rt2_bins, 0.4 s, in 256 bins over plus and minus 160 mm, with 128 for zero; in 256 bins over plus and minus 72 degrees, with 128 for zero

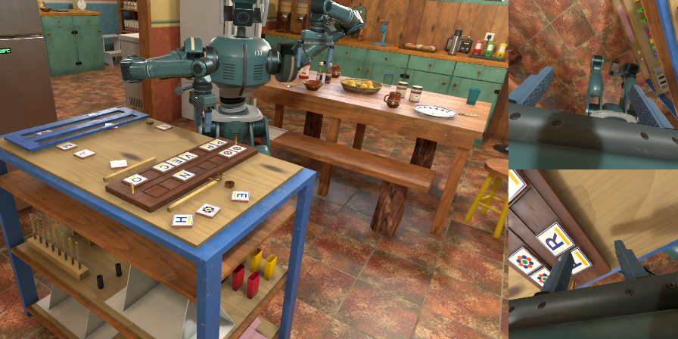R 448 -201 97, 1 1 -100, -90 -43 -1, 60. L 349 228 310, 0 0 -100, 0 -100 0, 110. Base. Camera 1742 -310 557, -88 21 -43, 20 98 7

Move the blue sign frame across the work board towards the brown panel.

0 90 49 129 128 129 64 116 128 128 128 128 128 128 0 128 128 128
